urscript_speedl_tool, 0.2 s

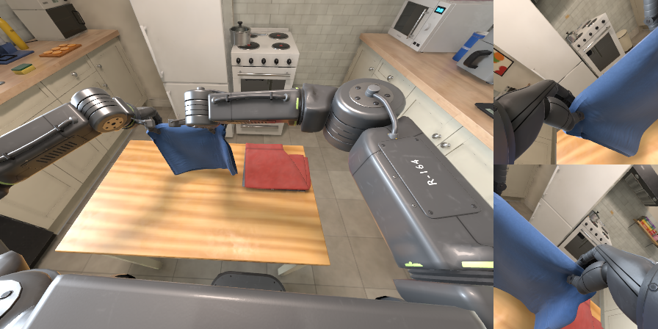R -107 362 425, 0 99 15, 0 -15 99, 2, tips 15 36 102, 18 52 105, 3 49 105, -11 46 103, -23 46 92. L -292 363 424, 0 99 16, 0 16 -99, 3, tips 14 -35 102, 18 -52 106, 4 -49 105, -11 -45 103, -23 -45 92. Base. Head 4 52. Camera 642, 0 79 61, 100 0 0

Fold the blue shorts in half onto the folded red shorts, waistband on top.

speedl(in_tool([-0.019, 0.031, -0.017, -0.02, 0.00, 0.00]), a=5) # right
rq_move(255) # right
set_thumb([0.000, 0.000, 0.000]) # right
set_index([0.000, 0.000, 0.000]) # right
set_middle([0.000, 0.000, 0.000]) # right
set_ring([0.000, 0.000, 0.000]) # right
set_little([0.000, 0.000, 0.000]) # right
speedl(in_tool([0.017, -0.030, -0.018, 0.03, 0.00, 0.00]), a=5) # left
rq_move(255) # left
set_thumb([0.000, 0.000, 0.000]) # left
set_index([0.000, 0.000, 0.000]) # left
set_middle([0.000, 0.000, 0.000]) # left
set_ring([0.000, 0.000, 0.000]) # left
set_little([0.000, 0.000, 0.000]) # left
set_base([0.000, 0.000, 0.00])
set_head([0.00, 0.00])
